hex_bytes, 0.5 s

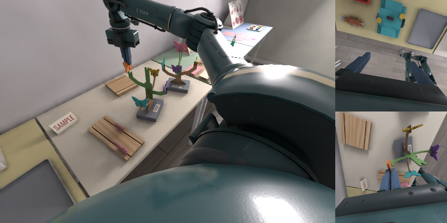R -171 273 549, -3 100 1, 97 3 -25, 4. L -563 165 -232, 0 100 0, 63 0 77, 110. Base. Head -51 47. Camera 558, 0 73 68, 100 0 0

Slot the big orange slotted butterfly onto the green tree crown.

80080688180080080EFFF800800800800800800000800800800800800
